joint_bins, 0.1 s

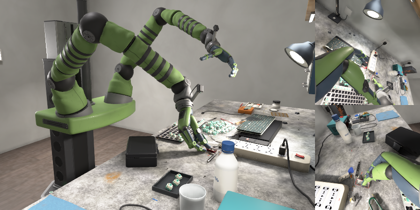R joints 8 50 24 97 86 -66 7, 759 -219 16, 63 11 -76, -17 -95 -28, 0, tips 16 30 146, 15 54 144, 6 34 82. L joints -4 26 6 96 32 24 26, 709 33 280, 3 -91 -42, -87 -23 43, 118, tips 15 27 141, 23 -110 144, 6 -110 144. Torso joints 337. Camera 1005 -985 345, -48 85 -22, 87 50 1

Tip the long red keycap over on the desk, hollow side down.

128 128 128 128 128 128 128 0 128 128 128 128 128 128 128 128 128 128 128 128 128 128 128 128 255 128 128 128 128 128 128 128 128 128 128
